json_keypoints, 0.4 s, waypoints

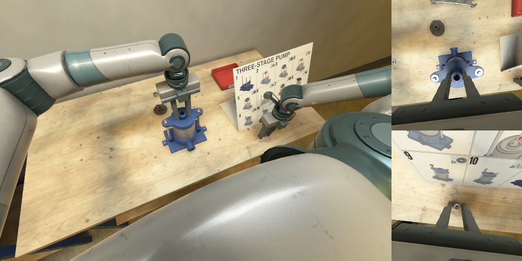R 288 -497 13, 0 0 -100, -12 -99 0, 30. L 464 -160 180, 0 -1 -100, -9 -100 1, 35. Base. Head -28 60. Camera 114 -35 689, 44 -23 -86, -47 -88 0
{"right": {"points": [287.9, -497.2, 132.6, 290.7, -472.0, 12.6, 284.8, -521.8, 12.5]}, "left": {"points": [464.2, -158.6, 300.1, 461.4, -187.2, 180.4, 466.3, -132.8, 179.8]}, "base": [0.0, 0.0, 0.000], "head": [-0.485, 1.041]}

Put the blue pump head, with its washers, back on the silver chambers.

{"right": {"points": [287.8, -497.3, 132.8, 290.7, -472.1, 12.8, 284.8, -521.9, 12.7]}, "left": {"points": [463.2, -160.2, 305.6, 461.4, -182.6, 185.7, 465.3, -138.4, 185.5]}, "head": [-0.484, 1.041]}
